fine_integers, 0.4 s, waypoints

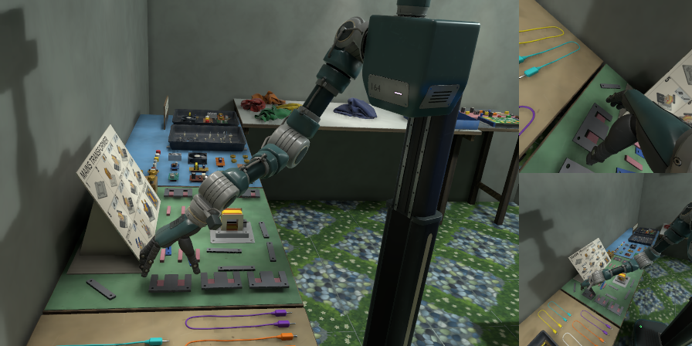R 618 -61 49, 1 0 -100, 95 -31 1, 96, tips 16 -12 123, 21 107 124, 4 106 125, -12 107 122, -28 104 102. Base. Camera 897 803 644, -47 -81 -35, -88 48 7
61786,-6146,4894,25345,18399,112,9600,1556,-1222,12298,2112,10732,12351,441,10636,12525,-1234,10735,12176,-2798,10409,10238,0,0,0

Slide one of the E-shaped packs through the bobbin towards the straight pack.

61882,-5970,4294,25303,18450,41,9600,1455,-1028,12395,2107,10337,12490,441,10334,12526,-1233,10432,12177,-2782,10404,10253,-55,-68,-4
